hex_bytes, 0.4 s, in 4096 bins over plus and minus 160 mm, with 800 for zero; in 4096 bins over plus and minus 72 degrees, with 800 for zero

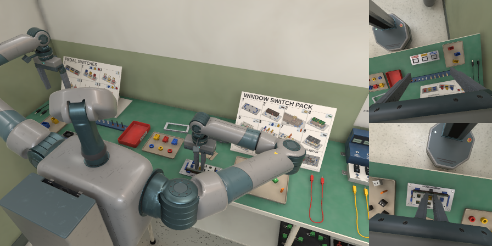R 45 935 805, 0 100 0, -93 0 36, 16. L -625 692 1097, 0 100 0, -91 0 42, 128. Base. Camera 992, -2 64 77, 100 3 0

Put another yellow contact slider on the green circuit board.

7786B0791800800800E05800800800800800800000800800800
